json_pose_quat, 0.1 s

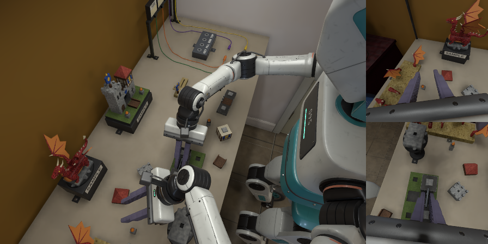R 466 127 910, -1 43 -91, 100 2 0, 13. L 552 338 994, 64 30 -71, 43 -90 0, 40. Base. Camera 349 446 1715, 17 -51 -84, -95 -31 0
{"right": {"position": [0.466, 0.127, 0.910], "rotation": [0.155, -0.682, -0.698, -0.153], "gripper": 0.013}, "left": {"position": [0.552, 0.338, 0.994], "rotation": [0.084, -0.901, -0.201, -0.374], "gripper": 0.040}, "base": [0.000, 0.000, 0.000]}

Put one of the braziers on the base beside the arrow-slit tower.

{"right": {"position": [0.467, 0.126, 0.923]}, "left": {"position": [0.551, 0.338, 0.989], "rotation": [0.093, -0.897, -0.230, -0.366]}}
